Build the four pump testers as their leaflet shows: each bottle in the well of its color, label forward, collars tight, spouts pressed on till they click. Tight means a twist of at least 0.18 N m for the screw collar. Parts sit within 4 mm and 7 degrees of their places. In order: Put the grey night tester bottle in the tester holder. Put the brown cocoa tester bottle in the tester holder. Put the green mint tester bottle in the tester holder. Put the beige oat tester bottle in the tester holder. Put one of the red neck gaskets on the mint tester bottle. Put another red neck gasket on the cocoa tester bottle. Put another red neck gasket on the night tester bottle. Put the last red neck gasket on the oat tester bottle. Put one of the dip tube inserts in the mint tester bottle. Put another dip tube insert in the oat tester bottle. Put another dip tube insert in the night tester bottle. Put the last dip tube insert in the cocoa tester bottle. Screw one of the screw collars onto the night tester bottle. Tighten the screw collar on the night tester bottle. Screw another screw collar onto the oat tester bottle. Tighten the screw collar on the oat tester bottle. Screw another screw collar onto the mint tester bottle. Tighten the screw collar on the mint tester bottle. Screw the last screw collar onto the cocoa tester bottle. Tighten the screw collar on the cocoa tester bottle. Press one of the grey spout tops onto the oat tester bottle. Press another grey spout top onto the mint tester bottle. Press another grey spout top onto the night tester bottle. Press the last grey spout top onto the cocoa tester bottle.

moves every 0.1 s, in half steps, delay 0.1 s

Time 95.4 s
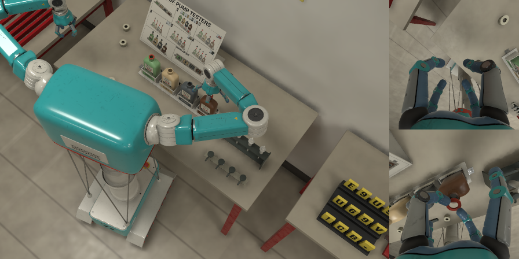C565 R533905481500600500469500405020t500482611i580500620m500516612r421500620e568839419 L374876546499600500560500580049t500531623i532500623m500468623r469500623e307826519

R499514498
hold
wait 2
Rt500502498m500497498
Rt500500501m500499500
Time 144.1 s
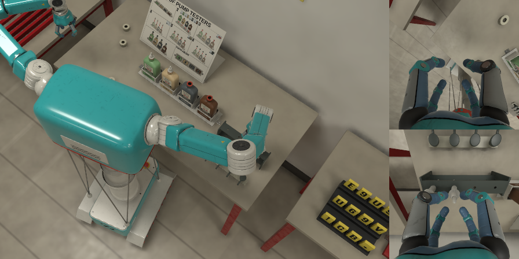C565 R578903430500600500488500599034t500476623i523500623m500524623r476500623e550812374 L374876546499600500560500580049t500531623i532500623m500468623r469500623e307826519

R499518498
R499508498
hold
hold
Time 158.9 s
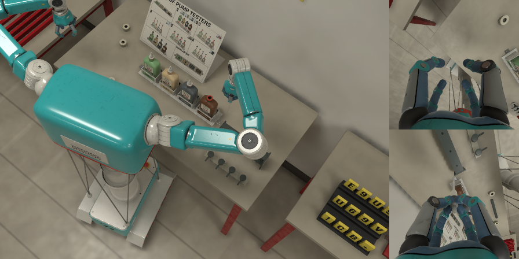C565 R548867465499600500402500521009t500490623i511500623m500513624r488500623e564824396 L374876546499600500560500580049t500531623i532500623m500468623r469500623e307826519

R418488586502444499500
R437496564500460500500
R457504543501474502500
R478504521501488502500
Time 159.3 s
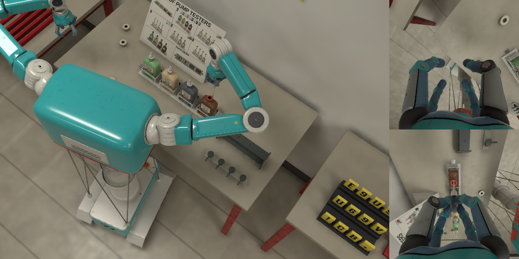C565 R535866479500600500400500490009t500490623i511500623m500513624r488500623e567831416 L374876547499600500560500580049t500531623i532500623m500468623r469500623e307826519

R493502505
hold
hold
R499498498
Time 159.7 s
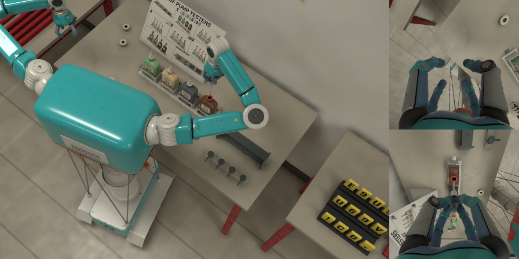C565 R533867481500600500401500487009t500490623i511500623m500513624r488500623e567832420 L374876546499600500560500580049t500531623i532500623m500468623r469500623e307826519

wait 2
R501504497
R503510497
R501514497
R499520498
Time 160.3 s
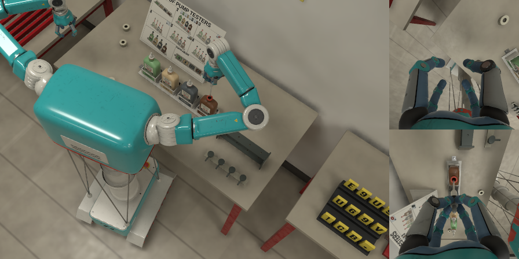C565 R533868481499600500401499488009t500490623i511500623m500513624r488500623e567833419 L374876546499600500560500580049t500531623i532500623m500468623r469500623e307826519

R499534498
R500550500499500503500
R502566499
R500576500
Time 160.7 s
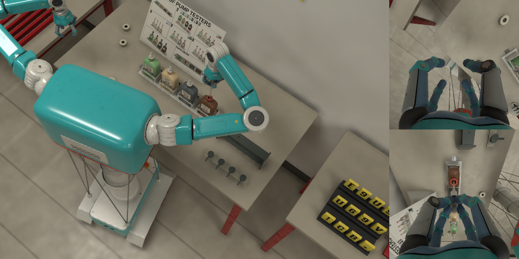C565 R533878481498600499401498488009t500490623i511500623m500513624r488500623e568837418 L374876546499600500560500580049t500531623i532500623m500468623r469500623e307826519

R499564498
R499544498
R499522498
R499508498
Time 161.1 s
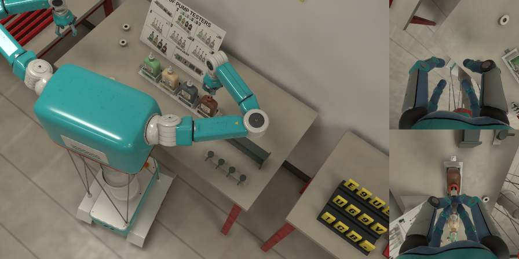C565 R533891481498600499401498488009t500490623i511500623m500513624r488500623e568842417 L374876546499600500560500580049t500531623i532500623m500468623r469500623e307826519

hold
hold
hold
R498514501
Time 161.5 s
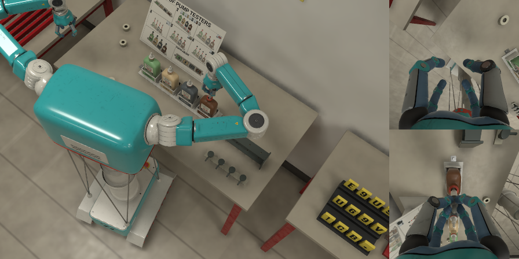C565 R533891481498600499401498487009t500490623i511500623m500513624r488500623e568842417 L374876546499600500560500580049t500531623i532500623m500468623r469500623e307826519

R498532501
R498546501
R500548500
R500538500
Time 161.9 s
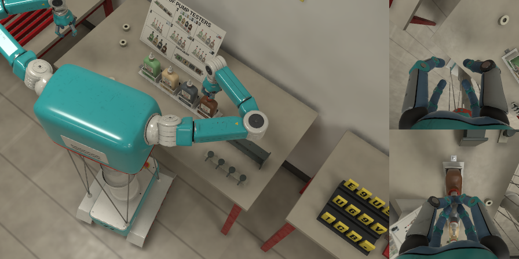C565 R533900481498600499401498487009t500490623i511500623m500513624r488500623e569846418 L374876546499600500560500580049t500531623i532500623m500468623r469500623e307826519

R499526498
R499512498
hold
hold
Rt500510495i488500493m500486493r512500493 L512512491
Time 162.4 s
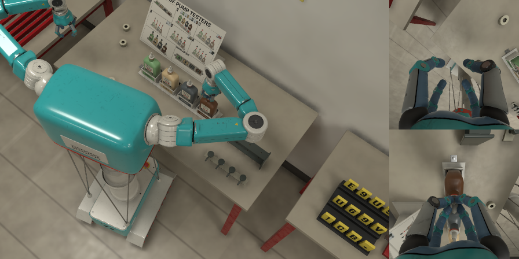C565 R533904481498600499401498487009t500490623i511500623m500513624r488500623e568848417 L374876546499600500560500580049t500531623i532500623m500468623r469500623e307826519

R499502498t500503498i496500498m500495498r504500498 L526532483500504500500
Rt500499500i501500500m500501500r499500500e500494500 L542556475500506500500
Rt500498500i502500500m500502500r498500500 L556574467500510500500
R499500498t500497500i503500500m500503500r497500500 L564586462500512500500e546544551
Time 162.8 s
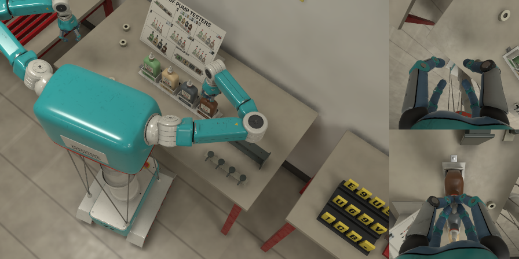C565 R533904481498600500401498487012t500488624i512500623m500514624r486500623e569847417 L381885542499600500563500578049t500531623i532500623m500468623r469500623e312831525

R500494500t500496500i504500500m500504500r496500500 L567590458500514500500e557548553
R499480498t500487499i512500500m500512499r488500500 L569592456501516497500
R501460497t500482499i518500500m500517499r482500500 L571592457501516497500
R506434493t500485500m500514500r486500500 L569592458500514500500
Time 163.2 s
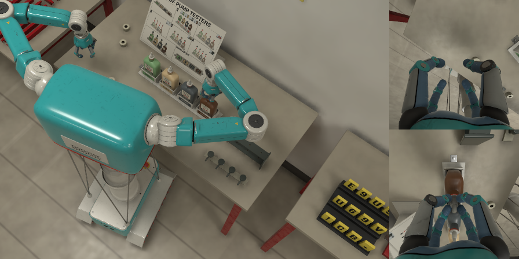C565 R533903481498600499401498487021t500483623i516500623m500518624r482500623e569847417 L394903535500600500570500571049t500531623i532500623m500468623r469500623e322839534

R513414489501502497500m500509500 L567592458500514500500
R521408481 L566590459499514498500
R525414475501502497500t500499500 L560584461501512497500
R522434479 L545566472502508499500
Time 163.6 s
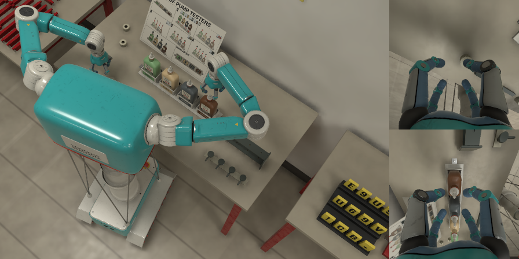C565 R536887479500600500401500488049t500469623i531500623m500531623r469500623e568838414 L409923526500600500577500563049t500531623i532500623m500468623r469500623e339856541

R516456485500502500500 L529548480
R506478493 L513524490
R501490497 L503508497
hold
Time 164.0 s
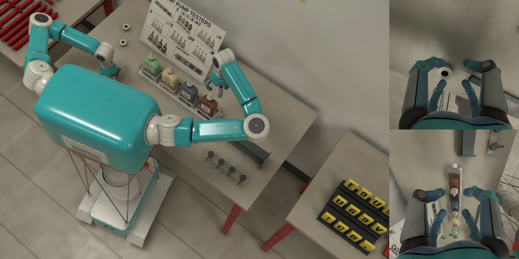C565 R540877476500600501401500490050t500468623i532500623m500532623r468500623e568833410 L416934522500600500579500561049t500531623i532500623m500468623r469500623e347866541

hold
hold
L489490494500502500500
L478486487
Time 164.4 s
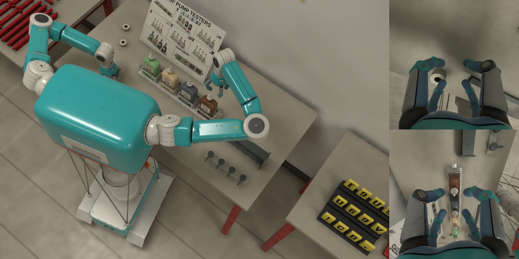C565 R540876476500600500401500490050t500468623i532500623m500532623r468500623e568833410 L416935522500600500579500561049t500531623i532500623m500468623r469500623e347866541

L470492484
L472502483
L483504490
L494502496
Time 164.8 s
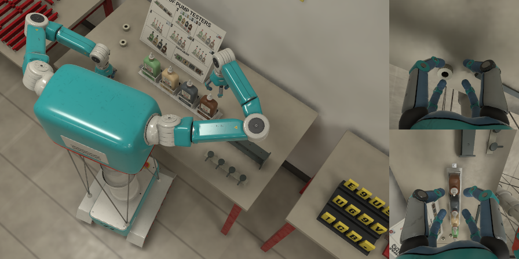C565 R540876476500600500401500490050t500468623i532500623m500532623r468500623e568833410 L411934519500600501580500560049t500531623i532500623m500468623r469500623e343865540

L499500498498500501500
R499498498
L500498500
hold
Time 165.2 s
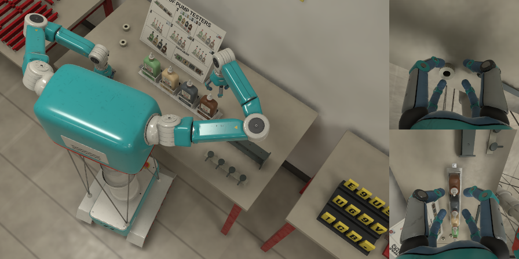C565 R540877476500600500401500490050t500468623i532500623m500532623r468500623e568833410 L410935519500600500580500560049t500531623i532500623m500468623r469500623e342865540

hold
hold
L491492493e494490500
L482488486502500499500
L479494485
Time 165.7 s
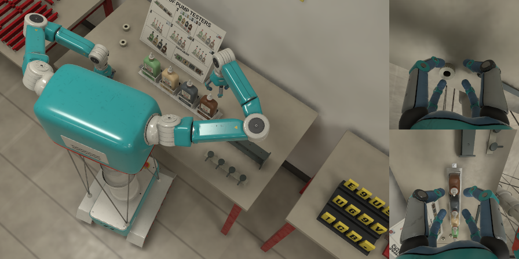C565 R540877476500600500401500490050t500468623i532500623m500532623r468500623e568833410 L409934518500600500580500560049t500531623i532500623m500468623r469500623e341864540

L479504485
L487504490
L494502496
hold
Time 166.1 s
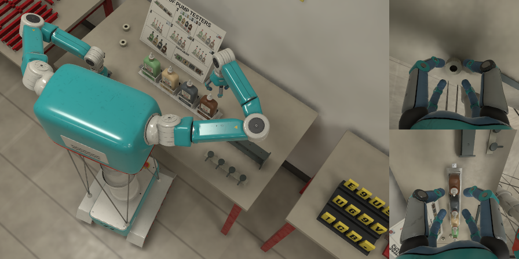C565 R540877476500600500401500490050t500468623i532500623m500532623r468500623e568833410 L405934516500600500580500560049t500531623i532500623m500468623r469500623e339864539

hold
hold
L499504498
L499514496
L499520496
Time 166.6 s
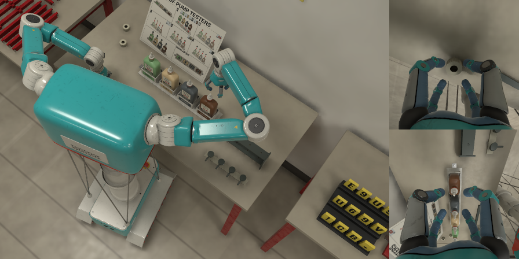C565 R540877476500600500401500490050t500468623i532500623m500532623r468500623e568833410 L405936515500600500580500560049t500531623i532500623m500468623r469500623e339866539

L499522498
L499522498
L499518498
L499510498
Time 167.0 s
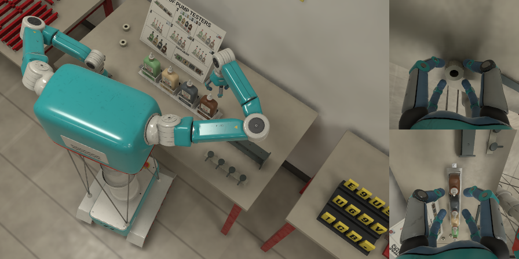C565 R540877476500600500401500490050t500468623i532500623m500532623r468500623e568833410 L405940515500600500580500560049t500531623i532500623m500468623r469500623e339868538

hold
hold
hold
Lt500495500i495500500m500504500r505500500
hold
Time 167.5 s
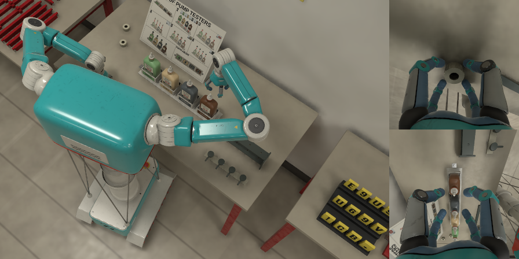C565 R540877476500600500401500490050t500468623i532500623m500532623r468500623e568833410 L405942515500600500580500560048t500530623i531500623m500469623r469500623e339869538

Lt500495500i495500500m500504500
Lt500495500i495500500m500504500r505500500
Lt500495500i495500500m500504500r505500500
Lt500495500i495500500m500504500
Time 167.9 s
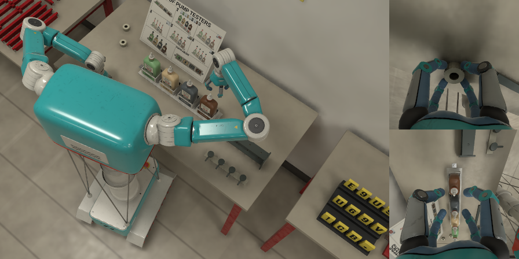C565 R540877476500600500401500490050t500468623i532500623m500532623r468500623e568833410 L405942515500600500580500560038t500525623i526500623m500473623r474500623e339869538

Lt500495500i495500500m500504500r505500500
Lt500495500i497500500m500504500r505500500
Lt500498499i496500499m500503499r504500499
Lt500494496i490500495m500510496r510500495
Lt500490494i483500492m500516493r516500492
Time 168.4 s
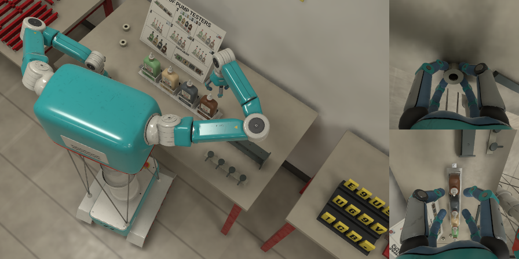C565 R540877476500600500401500490050t500468623i532500623m500532623r468500623e568833410 L405942515500600500580500560032t500521624i523500624m500476623r478500624e339869538

Lt500492497i488500495m500511496r511500495
L499490498
L500474500
L500464500t500493497
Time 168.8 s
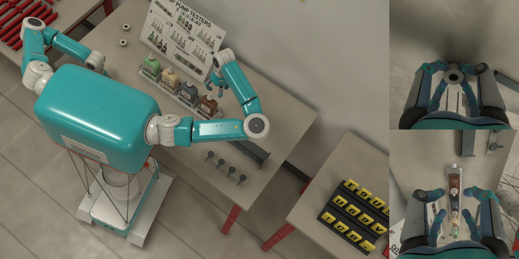C565 R540877476500600500401500490050t500468623i532500623m500532623r468500623e568833410 L405941515500600500580500560030t500520623i522500623m500477623r478500623e339869538

L499462498
L499470498
hold
hold
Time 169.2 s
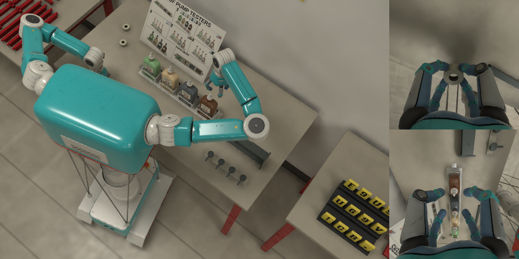C565 R540877476500600500401500490050t500468623i532500623m500532623r468500623e568833410 L405934515500600501580500560030t500520623i522500623m500477623r478500623e338865539

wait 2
B500500499
B500500491
B500500476
B500500458
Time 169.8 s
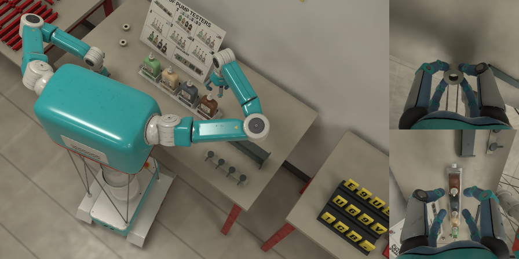C565 R540877475500600500400500490050t500468623i532500623m500532623r468500623e567833409 L406934515500600500580500560030t500520623i522500623m500477623r478500623e339865540

R500498494 L501496497 B500498445
B500497437
R502498499 L503498501 B500495432
B500494434
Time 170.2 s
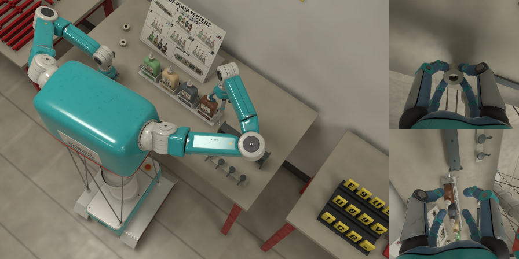C565 R544877458500600500400500505050t500468623i532500623m500532623r468500623e561833388 L417934517500600500588500547030t500520623i522500623m500477623r478500623e355865551

B500491441
B500490454
B500488467
B500487484
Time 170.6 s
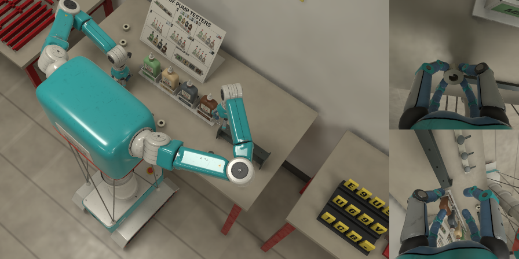C565 R546877436500600500403500523050t500468623i532500623m500532623r468500623e549833363 L433934518500600500595500530030t500520623i522500623m500477623r478500623e378865564

R497498503 L496498500
hold
hold
hold
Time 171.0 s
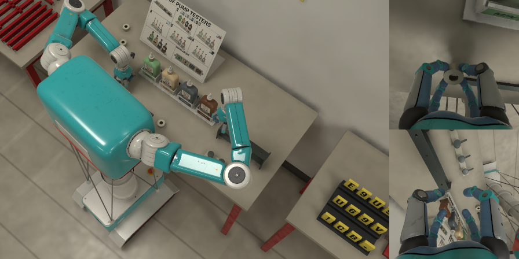C565 R546877435500600500403500525050t500468623i532500623m500532623r468500623e549833363 L433934518500600500596500529030t500520623i522500623m500477623r478500623e379865564

hold
L507480497500494500500 B500500500
L517460495500484500500
L529432493500470500500
